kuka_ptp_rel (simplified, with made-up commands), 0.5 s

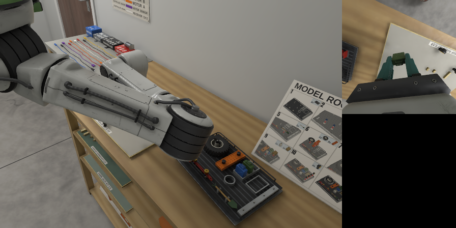R joints 60 74 -112 146 63 -92 59, 641 42 101, -1 0 -100, -51 86 0, 34. Torso joints 469. Base. Camera 269 -532 649, 55 58 -60, 74 -67 3

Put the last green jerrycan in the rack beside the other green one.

PTP_REL {A1 12.06, A2 2.55, A3 11.14, A4 -16.17, A5 16.37, A6 1.12, A7 -5.85}
GRIP(28.3)
